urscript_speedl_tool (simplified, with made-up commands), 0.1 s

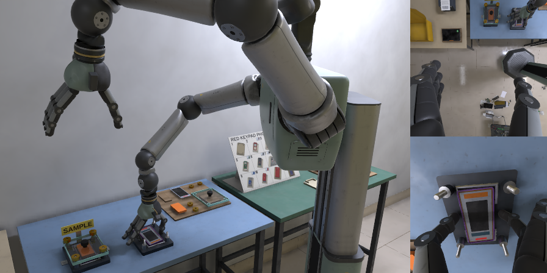R -203 775 1210, 1 100 2, -84 2 -54, 71, tips 0 -45 145, 23 100 132, 0 44 147, -23 100 132. L -263 201 750, -20 97 17, 86 9 50, 126, tips 0 76 145, 23 -74 147, 0 -74 147, -23 -74 147. Base. Camera 1588, 0 29 96, 100 -1 0

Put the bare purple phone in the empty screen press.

right: speedl(in_tool([-0.003, 0.008, 0.000, 0.00, 0.00, 0.00]), a=5)
right: rq_move(113)
right: set_thumb([0.000, -0.010, -0.004])
right: set_index([0.000, 0.000, 0.000])
right: set_middle([0.000, -0.009, 0.001])
right: set_ring([0.000, 0.000, 0.000])
left: speedl(in_tool([0.000, 0.000, 0.000, 0.00, 0.00, 0.00]), a=5)
left: rq_move(0)
left: set_thumb([0.000, 0.000, 0.000])
left: set_index([0.000, 0.000, 0.000])
left: set_middle([0.000, 0.000, 0.000])
left: set_ring([0.000, 0.000, 0.000])
set_base([0.000, 0.000, 0.00])
